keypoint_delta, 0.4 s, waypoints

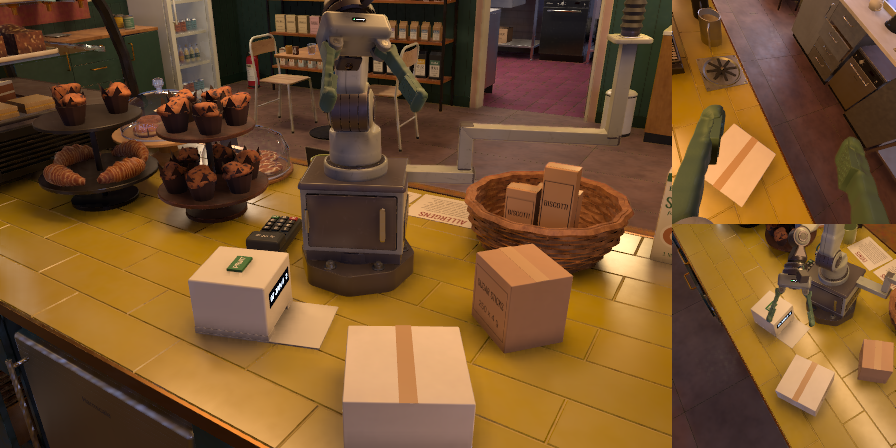R 40 164 695, 20 59 -78, -94 -11 -32, 100. Camera 614, -1 43 90, 100 3 0

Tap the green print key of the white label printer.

R453514501531528611591535516
